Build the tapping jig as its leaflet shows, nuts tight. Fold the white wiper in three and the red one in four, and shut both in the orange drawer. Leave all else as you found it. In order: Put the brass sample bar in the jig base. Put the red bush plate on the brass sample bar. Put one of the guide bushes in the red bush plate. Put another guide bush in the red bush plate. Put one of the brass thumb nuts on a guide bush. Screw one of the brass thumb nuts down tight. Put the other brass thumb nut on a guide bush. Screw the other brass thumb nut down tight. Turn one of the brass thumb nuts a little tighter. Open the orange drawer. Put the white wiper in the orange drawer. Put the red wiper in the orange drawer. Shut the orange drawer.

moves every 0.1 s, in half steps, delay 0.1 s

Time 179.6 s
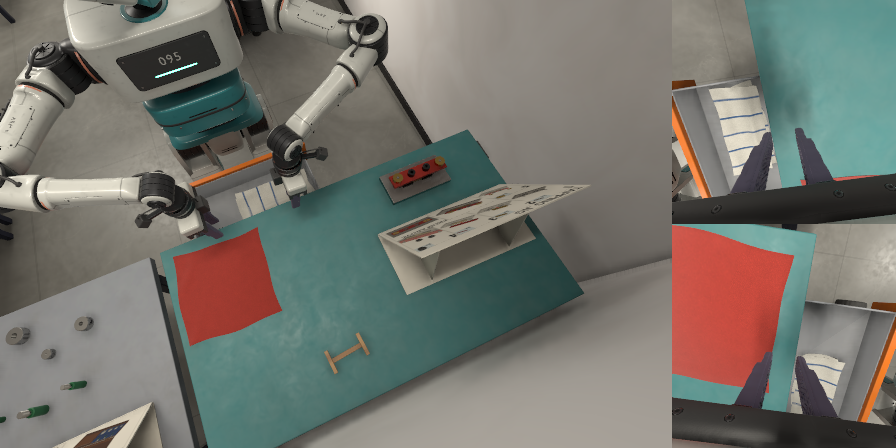C568 R410713327508600504460500592036e330634324 L463713350492600497539501408036e514632410

R458496405 L463496399
R460494404498502500504 L463496399498504500503
R460494404498502500500 L463496399
R460494404498504500503 L463494399498502498503
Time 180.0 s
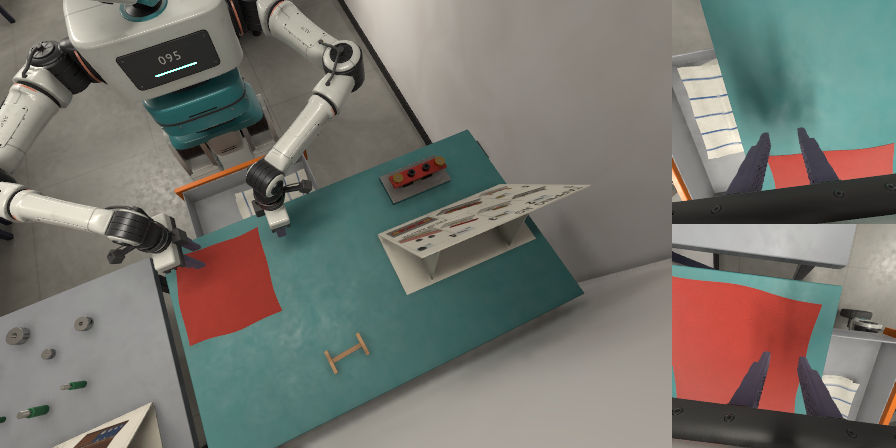C568 R400712306509600504462500593043e323635325 L455712328492600498537501407043e500634393

R461496412 L466496405
R465496421 L470498414496502499500
R472496434 L477498427
R484498462498502500500 L488500460
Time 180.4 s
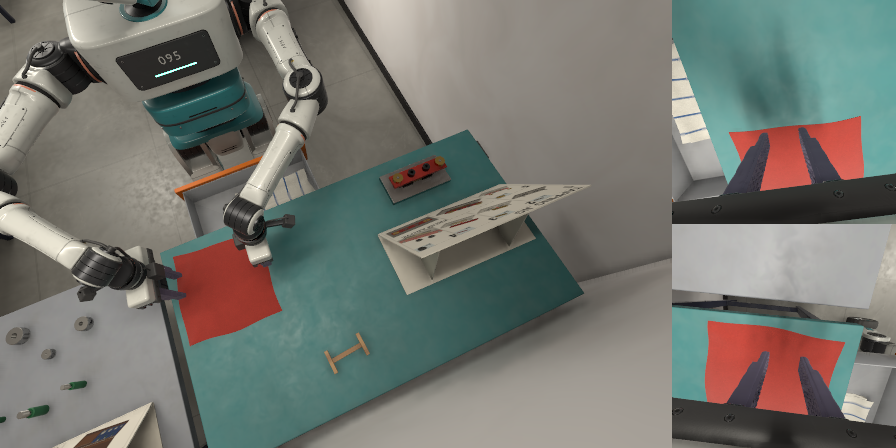C568 R392711286509600504464500593046e323636325 L446711308492600498536501407046e479636379

L497502486498500498500
hold
hold
hold
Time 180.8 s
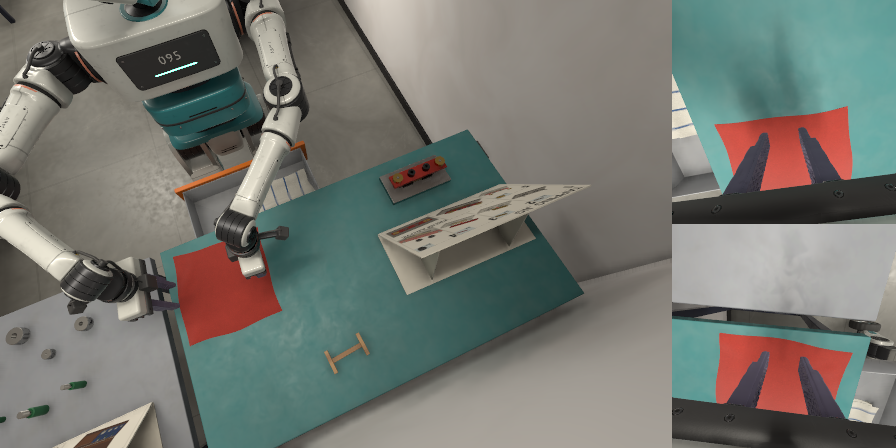C568 R390711282509600503464500593046e324636325 L444710303492600497536500407046e471637376

R500504500 L502504500
R500524500 L500526500
R500548500 L498550498
R500558498 L495558497
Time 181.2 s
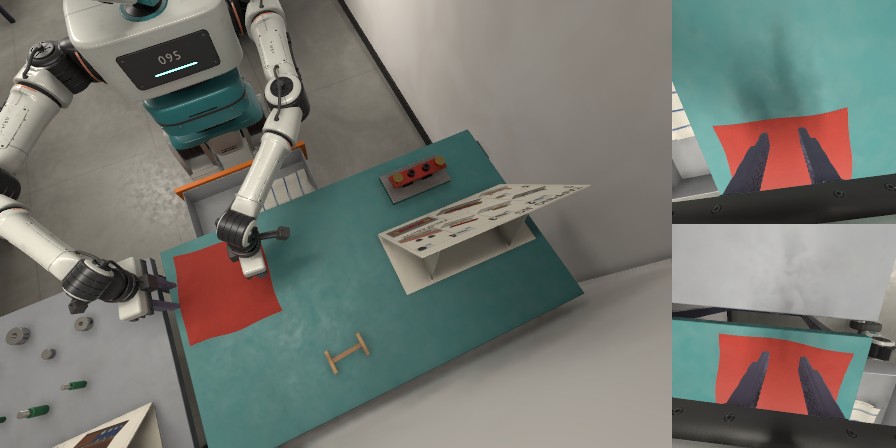C568 R390713282508600503465501594046e324637325 L445713303492600497536500407046e471639376

R498554498 L497554496500502500500
R500536500500500500500 L500536498
R502520500 L500520498
R500512500 L500514500
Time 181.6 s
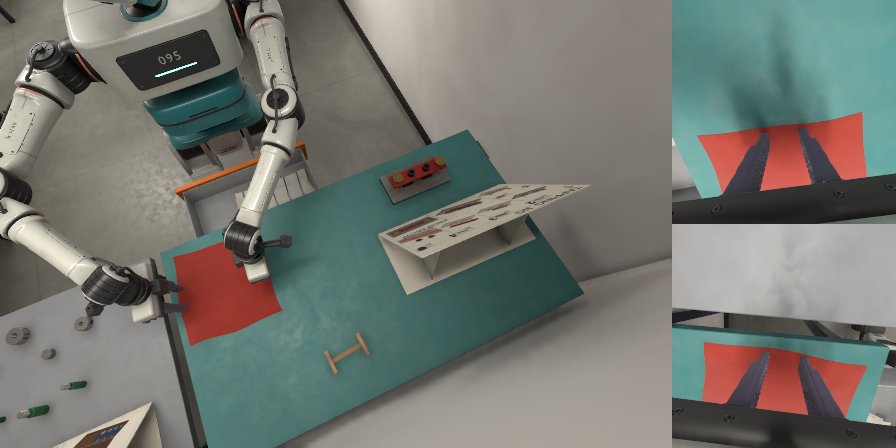C568 R389724281508600503465500594046e325642325 L444724302492600497535500406046e468645376

R500512500500500500491 L500512500500500500491
R500508502 L500506500
R498504502500500500490 L498504502500500500490
R498504502500500500490
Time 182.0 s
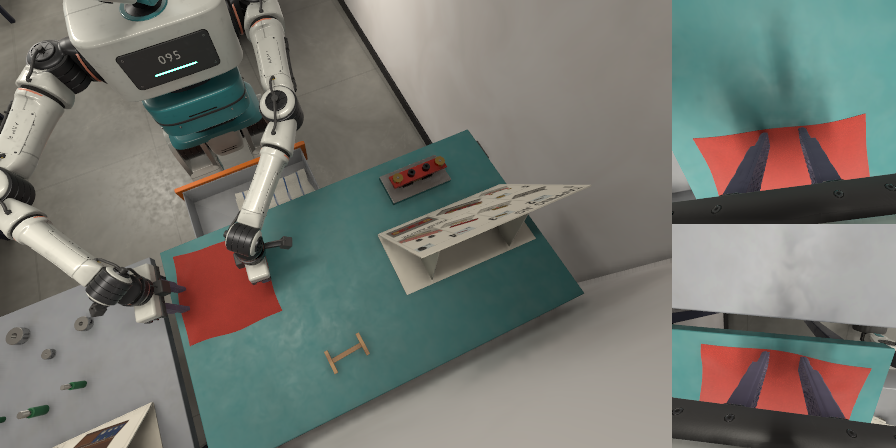C568 R389726282508600503465500594045e326643325 L444726302492600497535500406046e467646376

R498504502500500500490 L498504502
R498504502500500500490 L499504504500498500490
R496504503500500500490 L499504504500500500490
R496504503500500500490 L498504502500500500490
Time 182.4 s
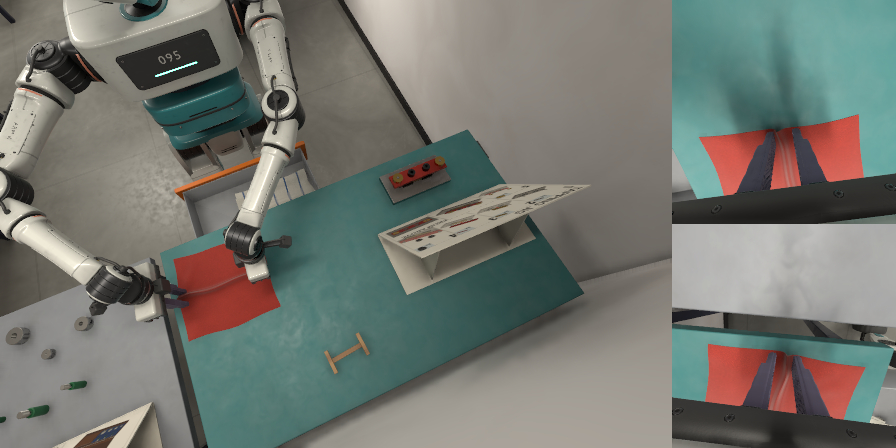C568 R389726282508600503465501594025e325643325 L444726303492600497535500406026e468646376

R498504502502500500492 L498504502500500502490
L500504502500500502493
R498504500500500502503
hold
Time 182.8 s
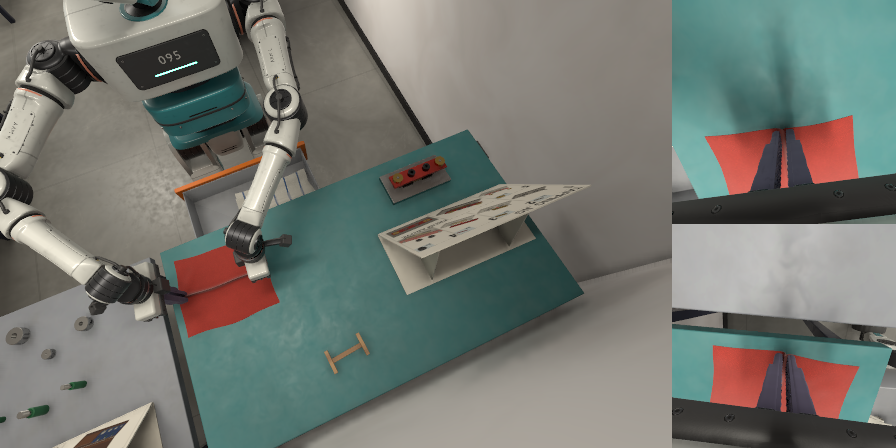C568 R389726283509600503465500594007e325643325 L443726303492600497535500406008e469645376

R500504500500500500495 L500504500500500500495
hold
hold
hold
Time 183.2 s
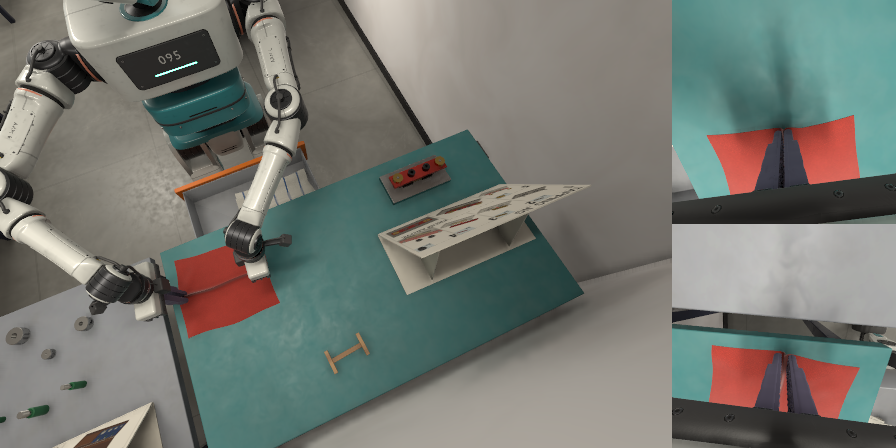C568 R389726283508600503465500594006e325643325 L443726303492600497535500406003e470645376

hold
hold
R500478500498500500500 L502478500498500498500
R502450502496500499500 L502450502
R504434501495500497500 L505434503496500499500
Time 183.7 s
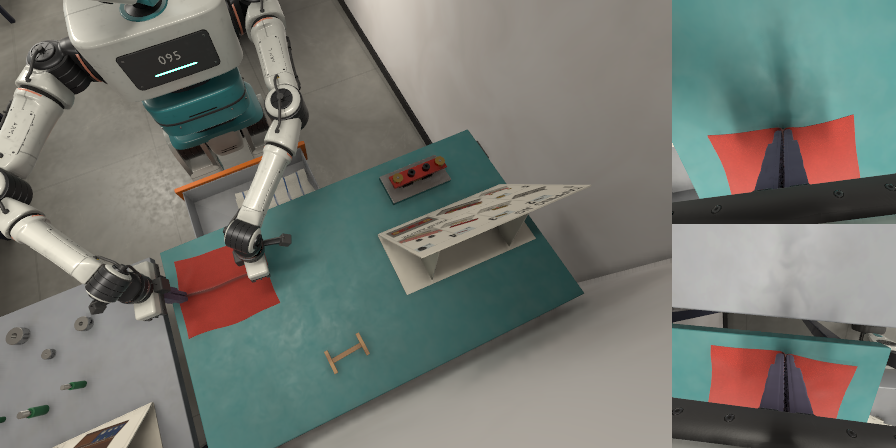C568 R389724283508600502464501593003e324642325 L444724303492600496535499406003e471644377

R505436503497500496500 L505436505496500499500
R510438500498500498500 L509438502496498499500
R516438497496498499500e508466498 L515436501496496499500
R523436495494496499500 L522436499495496497500
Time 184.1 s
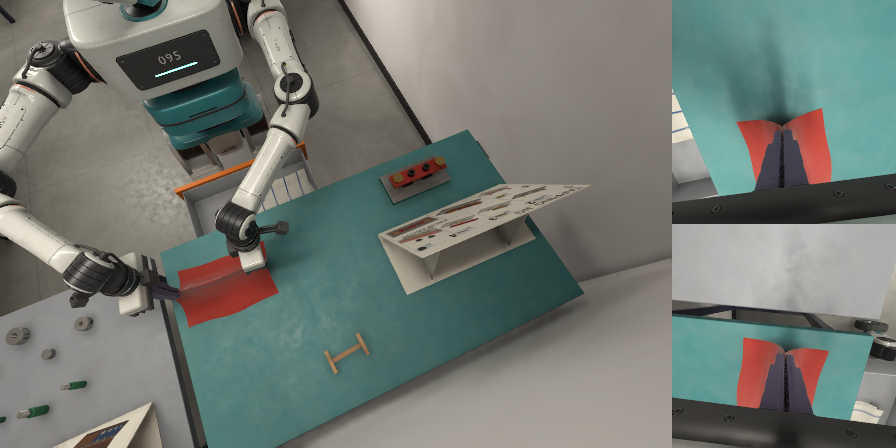C568 R391710283511599499465505593003e321636325 L445710304494599492536495407003e477636379

R531436492494494499500 L528438498495494497500
R539442490496492499500 L535442499496492499500
R545454493495494497500 L541452502496494499500
R544480503495496497500 L541478512
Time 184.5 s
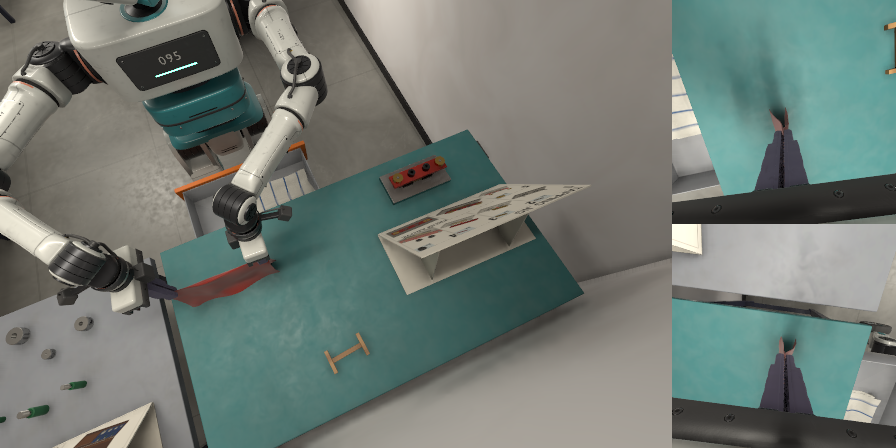C568 R397696281511599495460509591003e326629325 L451696304496599488540490409003e482628381

R536506515 L532506524
R515522523500500500500 L512522530
R494526530502500502500 L494526532504500501500
R483526534507500503500 L483526536507500503500e514504509
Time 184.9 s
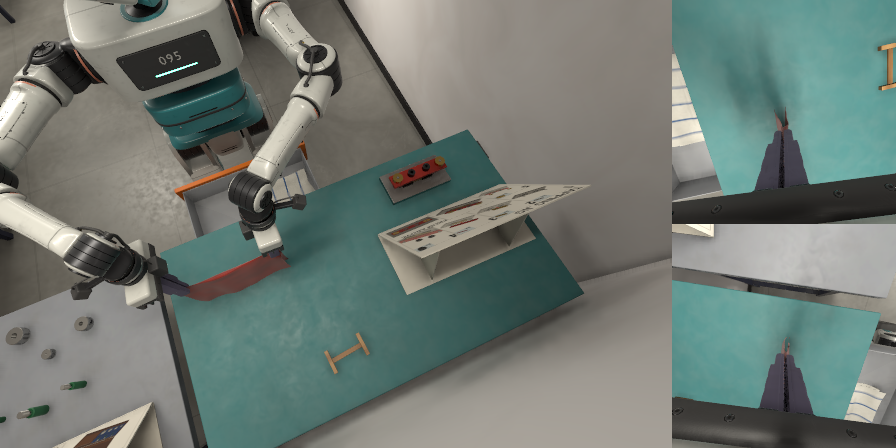C568 R405695284512599494459511591003e330629324 L458695308496599486541489409003e490627386

R480526539507500503500 L480528541507500503500e514502509
R480530543507500503500 L482530541507500503500
R480532541507500503500 L482532541507500503500
R482536541 L482536541
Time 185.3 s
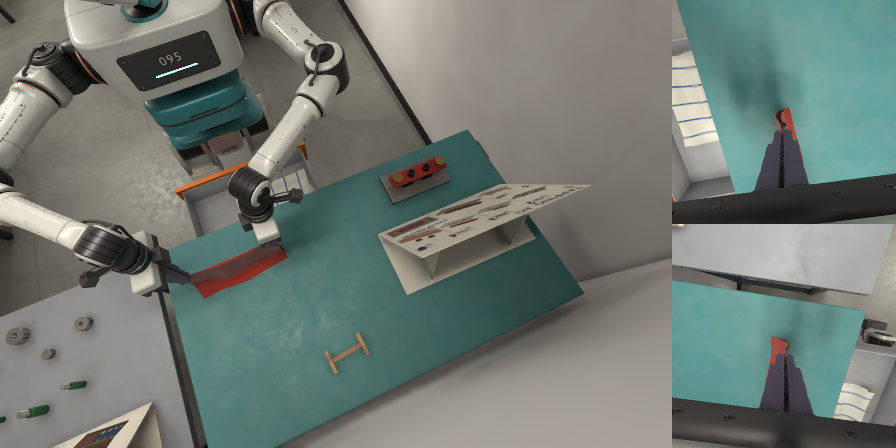C568 R400701292511599498459507591003e325631325 L454701316495599491541494409003e494629388

R481540539504500501500 L482540541504500501500
R481542539505500503500 L481540539505500503500
R481542539505500503500 L481542539505500503500
R483540538504500501500e484510503 L483542538504500501500
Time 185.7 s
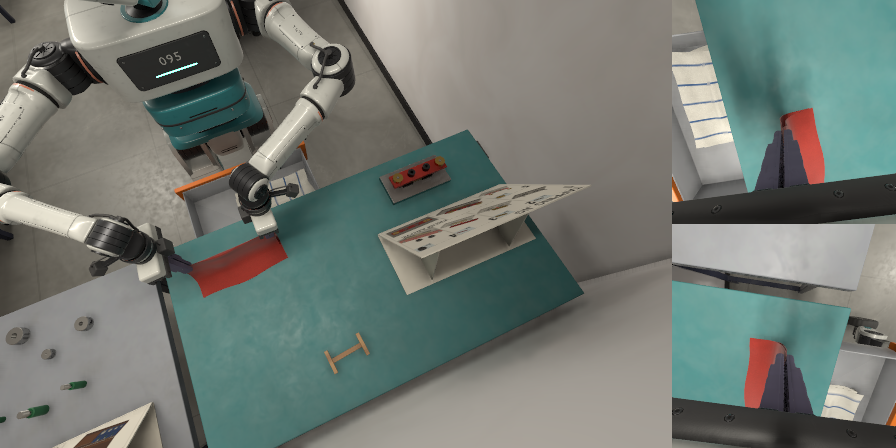C568 R396710301509600501459503591003e320635326 L450710325493600494541497409003e497632390

R483540536504500501500e482510504 L483540538504500501500
R484536532e486510503 L486534531
R489532525 L489532525
R490528522 L490530522
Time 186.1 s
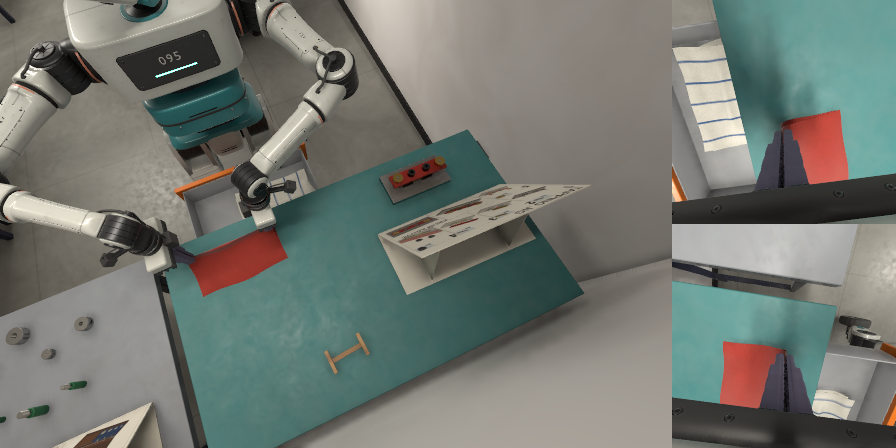C568 R393719309508600503459500591003e316637327 L446719333492600496541500409003e499636392

R490526520 L490528520
R494516511 L494516511
R498506502
hold
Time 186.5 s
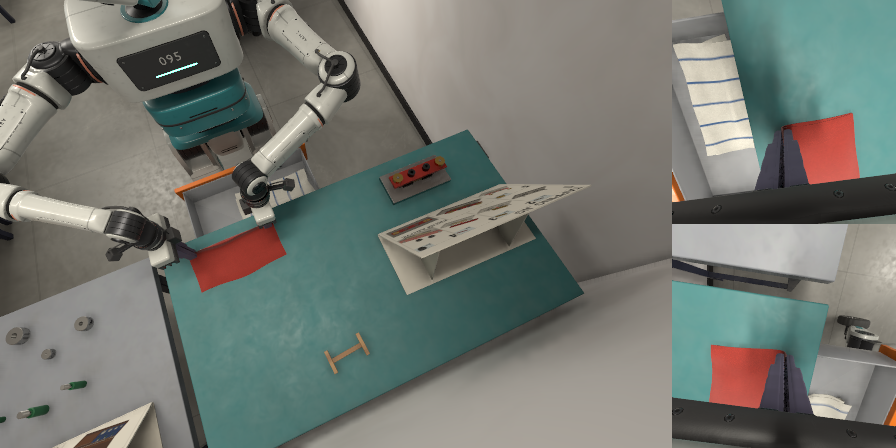C568 R391724313508600503459500591003e314640327 L444724337492600496541500409003e500638392

hold
R498500502500500500510 L498500502500500500510
R497500505500500500513 L497500505500500500513
R497500505 L497500507
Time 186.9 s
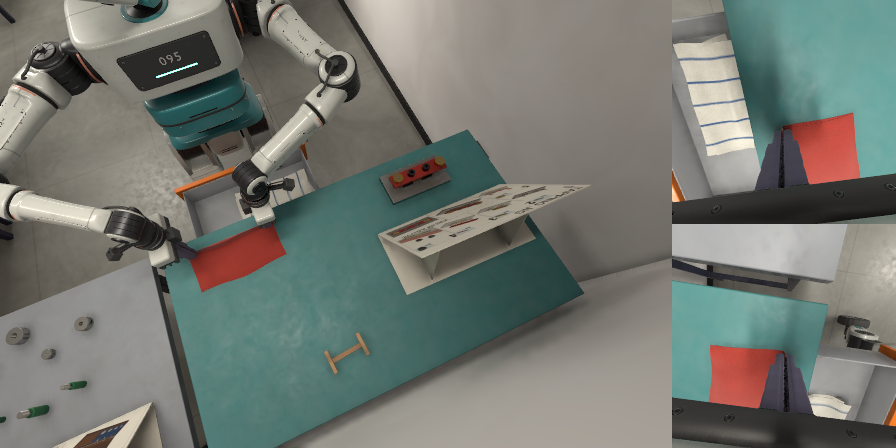C568 R391724314508600504459500591004e314640327 L444724338492600497541500409003e500638392

R499500504500500500512 L499500504500500500521
R499500506 L499500504
R497500507 L497500507
R496500509 L496498509
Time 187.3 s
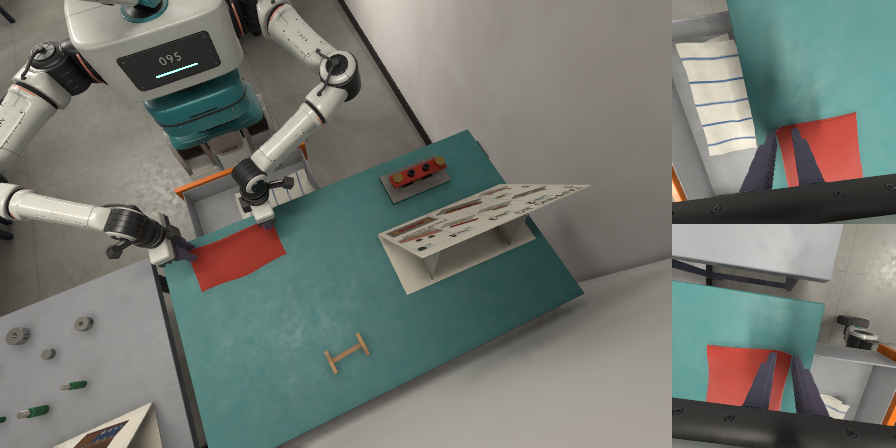C568 R390724315508600503459500591024e314640327 L443724339492600497541500409024e500638393

R494498511 L496498511
R494498511 L494498511
R494492511 L494494511
R497470507 L497472507
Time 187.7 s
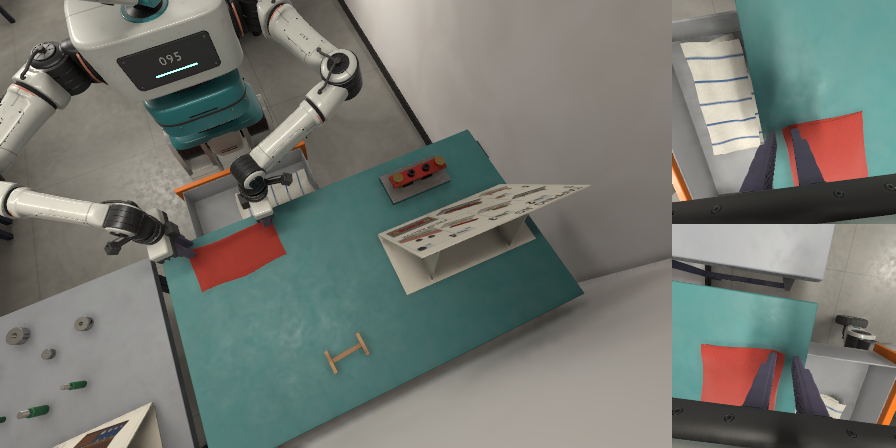C568 R389724317508600503459500591024e312639328 L442724341492600496541500409024e501638393

R502450502500498500500 L500450500500498500500
R511452504498490500500 L511450494500490500500
R520464506498482502500 L520462488502482500500
R528478508496472503500 L528478480504474499500
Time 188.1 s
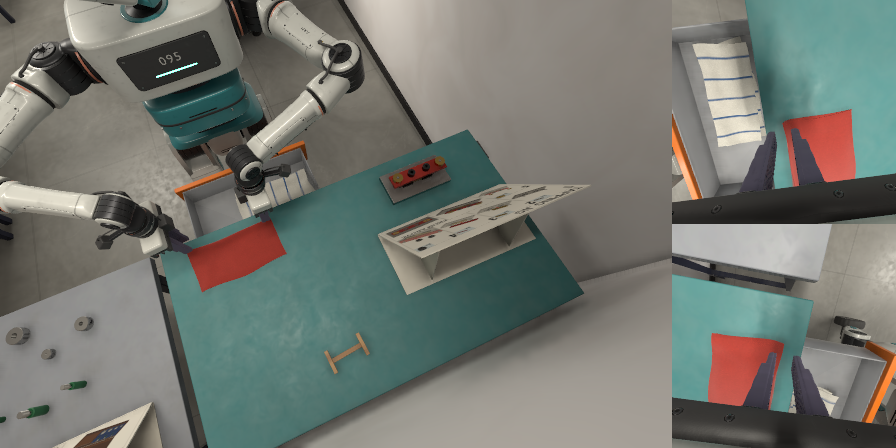C568 R391714318508600503455501589024e311636328 L444714341493600496546500411024e502633395

R533488510494468501500 L534490477504468499500
R535494511494466501500 L537494474504464499500
R535496509496464503500 L537496474502464500500
R535498509496464503500e541490491 L538496476502466498500e498490498
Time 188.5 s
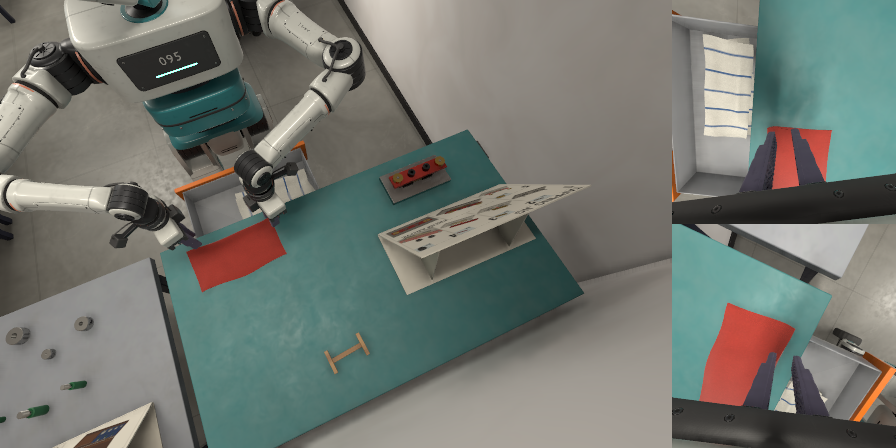C568 R399712321505600501431503572024e321634325 L452712335494600497569502428024e502632395

R537498511494466501500 L538496476504466497500
R537496511494466501500 L535496474502466500500
R537494509494466501500 L536498476502464500500
R537496509494466501500 L536498476504464497500
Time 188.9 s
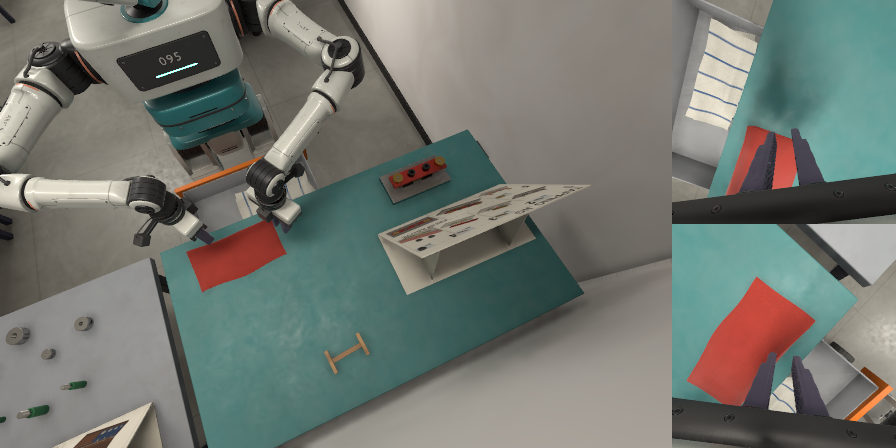C568 R406711323504600498416504554024e328633324 L459711330495600498584503446024e502631395

R535496511494466501500 L530498477504466497500
R535498511494466501500 L522498477502466498500
R537498511494466501500 L516498478502466498503
R541498512495464503500 L508500480502466500500
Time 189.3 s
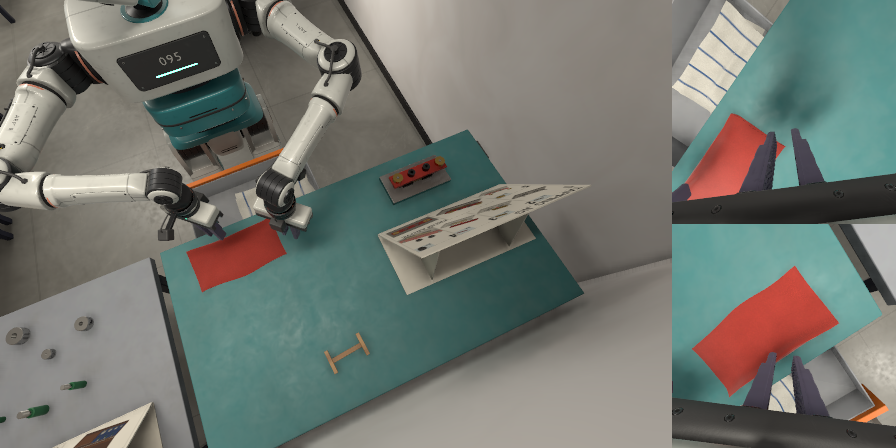C568 R414710325504600495405505530024e336632323 L466710325497600499596503470024e500631393

R544500513495466503506 L500502482502466500507
R548502516495466503500 L494502483502466502500
R553502520495466505510 L489502486502466502504
R555504521495466505500 L483502487502466502500
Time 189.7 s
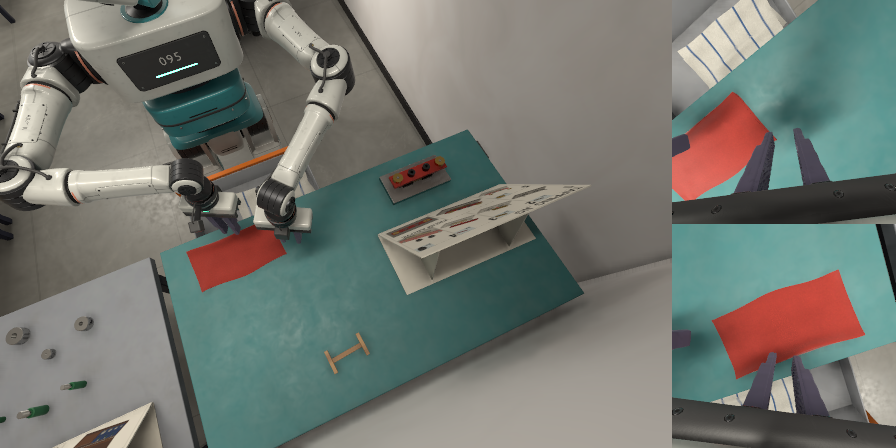C568 R424710328502600492400503503024e347632324 L465711321496600501600504497034e496632390

R555506521495466505511 L477502486502466502505
R555506519495466505500 L471504488502466502500
R555504519493466504505 L467506488500466502504
R555504519493466504500 L467506488501466504500
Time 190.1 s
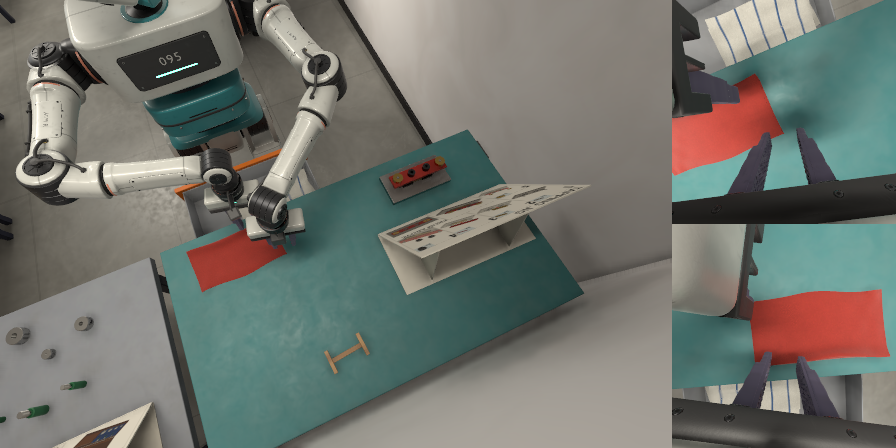C568 R437712333500599488403497477044e362633327 L460712318495600502597505524043e492633386

R553506518495468505500 L467504490503468504500
R531504512496480503500 L480502494502482502500
R509500504 L493502497500494500500
hold
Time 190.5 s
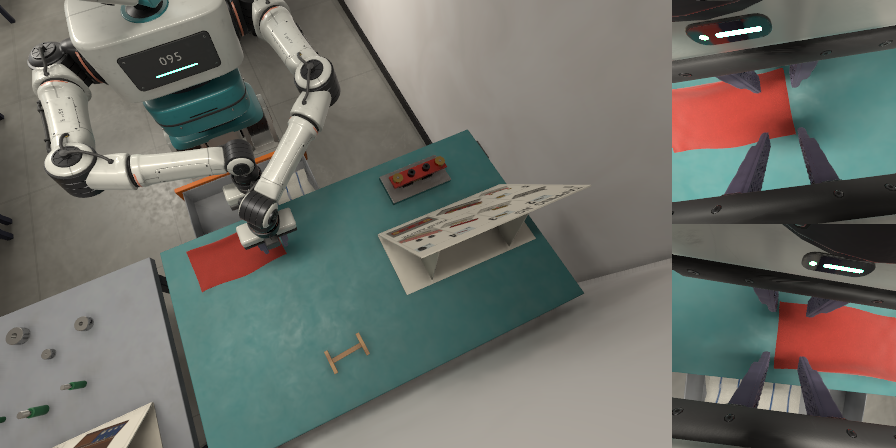C568 R446712336500599485409493459043e373633331 L454712316493600502591506541043e488634384

R500500500
R500504500 L502504500
R498524502500498500500 L503524504
R497544507500496500500 L502544508500496500500
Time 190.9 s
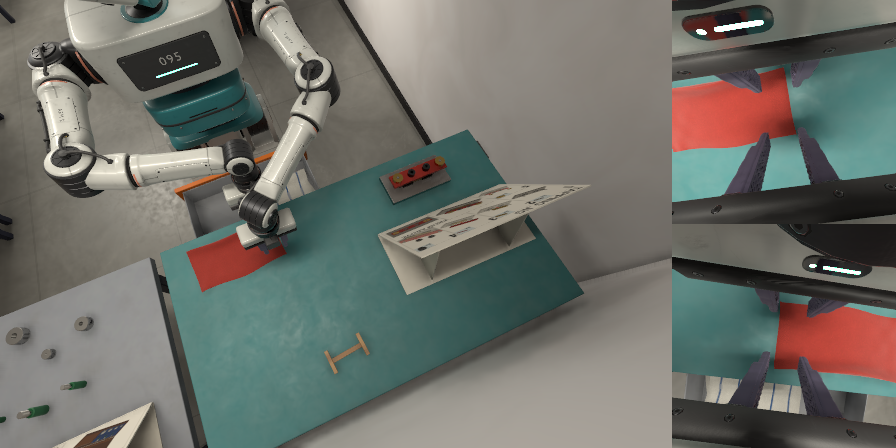C568 R446713336500599484409494459043e373633331 L454713316493600501591506541043e488634384

R500550508500496500500 L501550506
R499544506500496500500 L503546505500496500500
R498530502 L503532504
R498518500 L500518502
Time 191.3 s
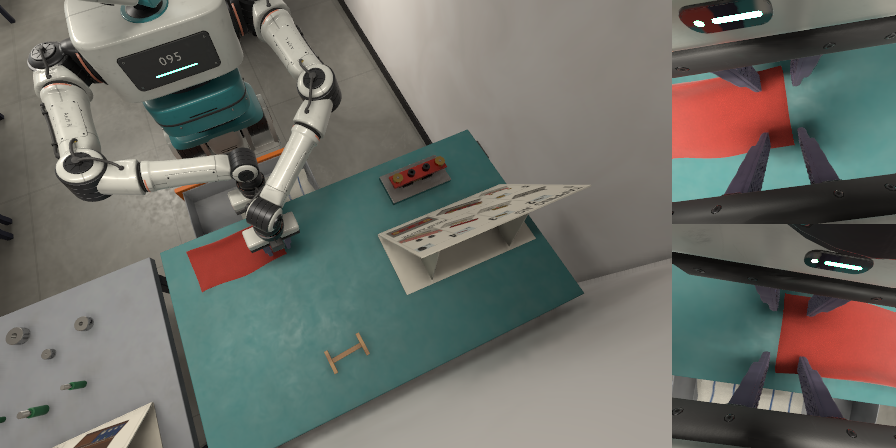C568 R445723337500599484411493456043e374638332 L455724318493600502590506544043e489639384

R500512500 L500510498
R500512500500500500496 L498510498500500500496
hold
R496506499500500500492 L496504499500500500492
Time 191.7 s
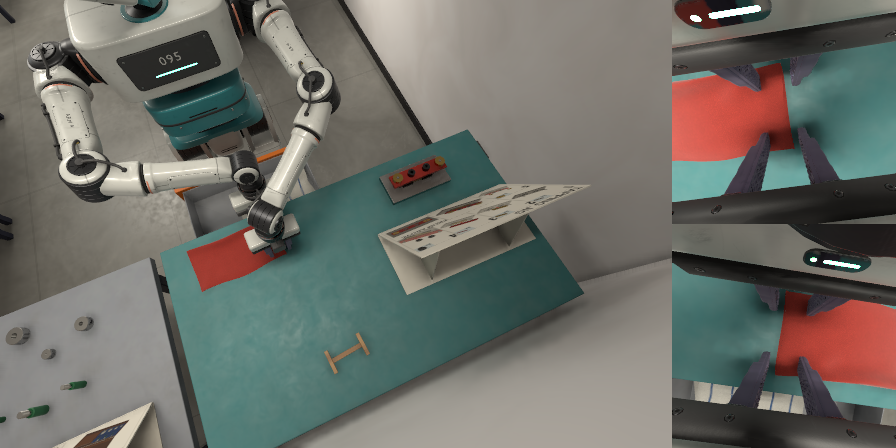C568 R445725337501599484411494456043e374640332 L455726318493600501589506544044e488640384

R495506497
R493506495500500502495 L493504497500500500495
R491506494 L491504498
R489506494500500502495 L491504498500502502494
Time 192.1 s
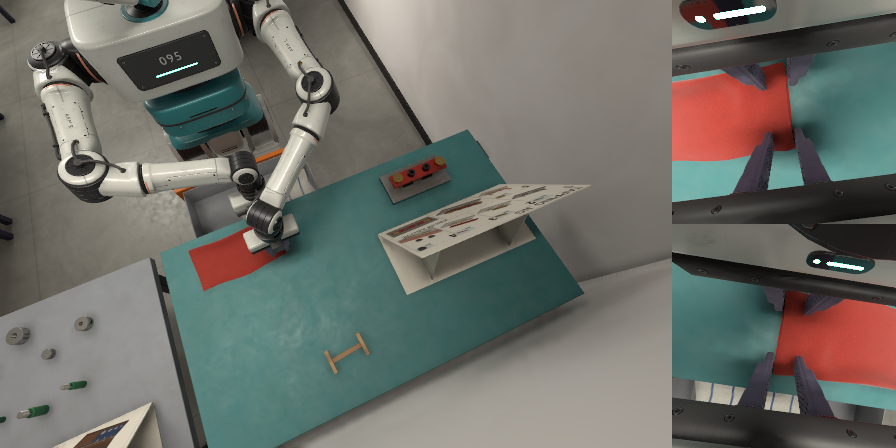C568 R445726337502599485411495455031e373640331 L454726318493600501589505545031e487640384

L493504497
R491506496500502500495 L495504497502500500497
R491504496501502496500 L496504499503500493500
R493504497504500491496 L496504499504500489496
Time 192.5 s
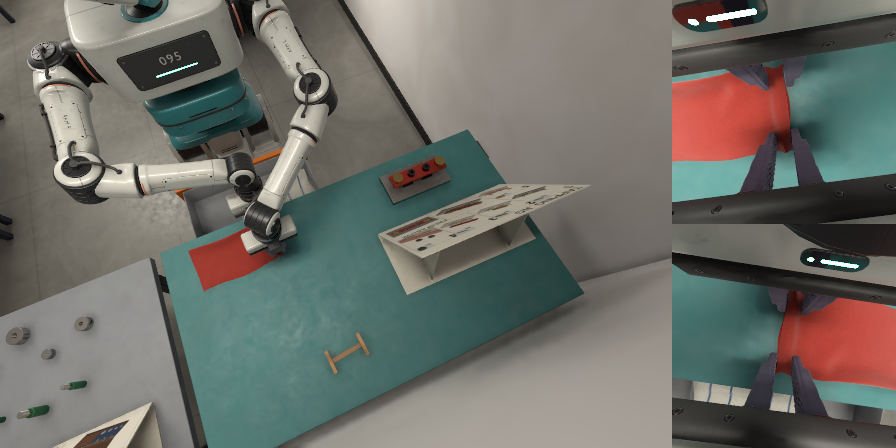C568 R444726337503599485410496456022e371640331 L453726317494600502590505544023e486641383

R493504497508500488500 L495502497507500486500
R493502497509500486493 L498502498509500484494
R493504497508500488500 L495502497507500486500
R496504499505500493495 L497504496505500493497
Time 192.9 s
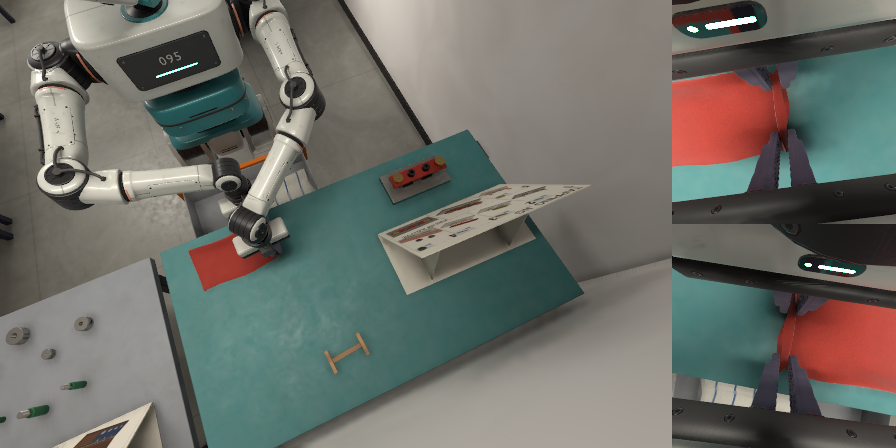C568 R442725336512599490410507456013e364641328 L452725317504600507590494544012e479640379

R494506499500500500500 L497504496500500498500
R496506499 L498504498498500502500
R496506499 L498506498
R496506499500500502500
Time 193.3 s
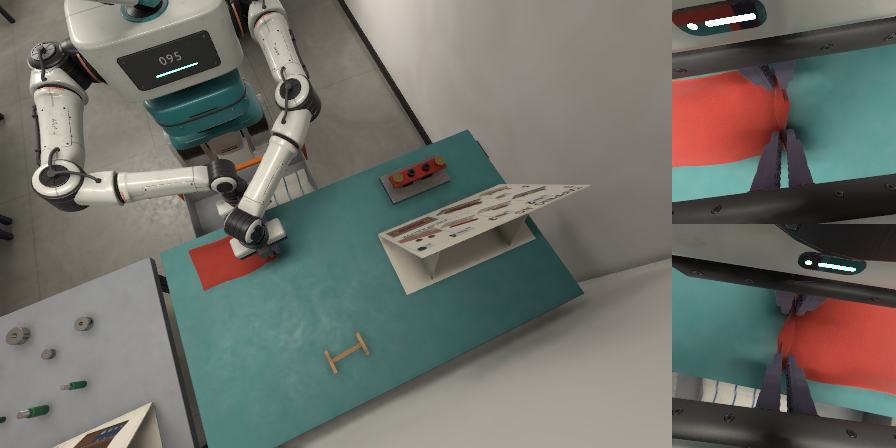C568 R442725335513599490411508456008e361641327 L451725316504600507590493544009e477640378

hold
R498506500500500502495 L500504498500500500495
L500504498500500500495
L500504498500500500495
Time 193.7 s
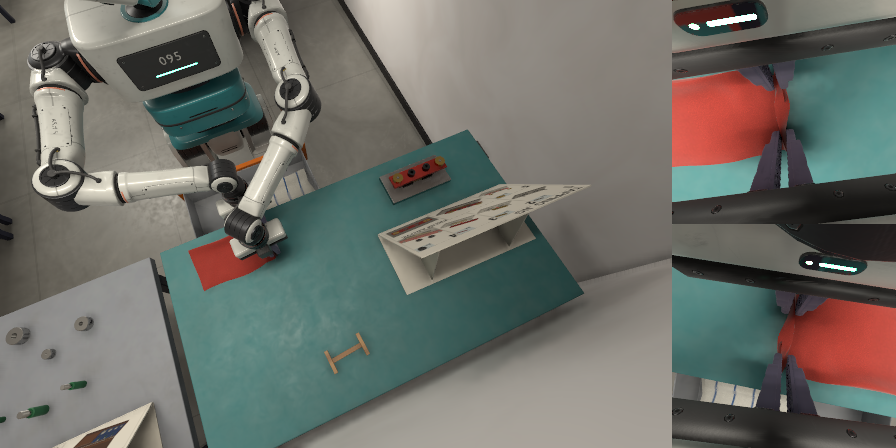C568 R442725335513599490410507456008e362641327 L451725316504600507590493544009e477640378

hold
hold
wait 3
R489484496501500504500 L493484495498500500500
R478462492499500506500 L484462491496500503500
